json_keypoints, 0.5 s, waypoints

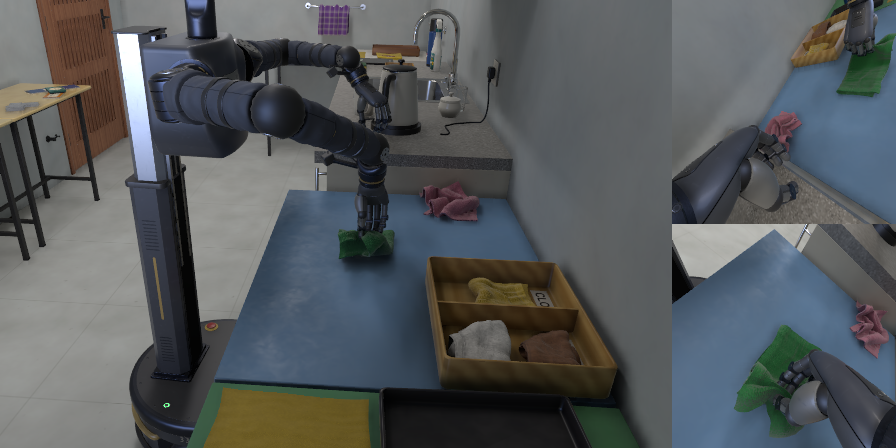R 473 -163 82, 0 -39 -92, 0 92 -39, 6, tips 17 39 123, 21 61 126, 3 59 125, -13 54 121, -28 55 109. L 448 302 212, 0 0 -100, -86 51 1, 30, tips 15 -25 124, 21 -69 125, 4 -70 125, -13 -70 122, -28 -71 109. Base. Camera 558 -1333 670, -11 89 -43, 99 14 2
{"right": {"points": [473.0, -116.9, 193.0, 472.9, -175.0, 87.3, 472.8, -151.3, 77.4], "thumb": [16.8, 39.2, 123.1], "index": [21.4, 60.7, 125.6], "middle": [3.4, 59.1, 124.9], "ring": [-13.0, 54.2, 121.4], "little": [-27.6, 55.1, 109.0]}, "left": {"points": [448.2, 301.3, 332.3, 426.3, 314.5, 212.4, 469.3, 289.1, 212.1], "thumb": [14.8, -24.5, 124.2], "index": [21.1, -69.3, 125.4], "middle": [3.8, -69.6, 125.0], "ring": [-12.7, -69.5, 121.8], "little": [-27.6, -71.5, 109.4]}, "base": [0.0, 0.0, 0.000]}

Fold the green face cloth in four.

{"right": {"points": [473.2, -57.9, 174.1, 473.4, -144.4, 90.4, 473.3, -129.0, 76.9], "thumb": [18.8, 62.9, 112.3], "index": [20.2, 44.1, 119.6], "middle": [4.0, 51.3, 121.5], "ring": [-12.9, 53.6, 121.1]}, "left": {"points": [448.8, 301.1, 332.1, 426.2, 314.6, 212.4, 469.1, 289.1, 211.9], "thumb": [15.0, -24.5, 124.2], "index": [21.0, -68.9, 125.3], "middle": [3.8, -69.1, 125.0], "ring": [-12.6, -69.3, 121.8], "little": [-27.6, -71.4, 109.4]}, "base": [0.1, 0.0, -0.001]}
